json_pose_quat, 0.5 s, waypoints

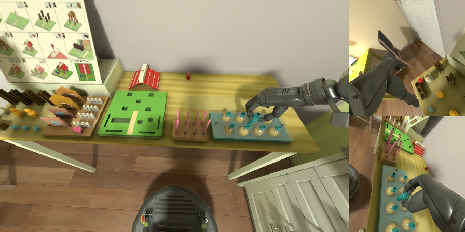R 416 -276 877, 2 -1 -100, 53 85 0, 16, tips 14 31 124, 23 62 125, 6 62 125, -10 43 56, -22 42 51. L 417 722 957, 0 0 -100, -8 -100 0, 96, tips 15 12 123, 21 -106 124, 4 -106 125, -13 -107 122, -28 -104 102. Base. Camera 164 3 1237, 57 2 -82, 2 -100 0
{"right": {"position": [0.416, -0.276, 0.877], "rotation": [0.009, 0.277, 0.961, -0.001], "gripper": 0.016, "thumb": [0.014, 0.031, 0.124], "index": [0.023, 0.062, 0.125], "middle": [0.006, 0.062, 0.125], "ring": [-0.010, 0.043, 0.056], "little": [-0.022, 0.042, 0.051]}, "left": {"position": [0.417, 0.722, 0.957], "rotation": [0.000, -0.999, 0.041, -0.002], "gripper": 0.096, "thumb": [0.015, 0.012, 0.123], "index": [0.021, -0.106, 0.124], "middle": [0.004, -0.106, 0.125], "ring": [-0.013, -0.107, 0.122], "little": [-0.028, -0.104, 0.102]}, "base": [0.000, 0.000, 0.000]}

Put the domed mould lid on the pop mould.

{"right": {"position": [0.415, -0.275, 0.869], "gripper": 0.019, "thumb": [0.014, 0.029, 0.124], "index": [0.023, 0.064, 0.125], "middle": [0.006, 0.064, 0.125], "ring": [-0.011, 0.042, 0.056]}}
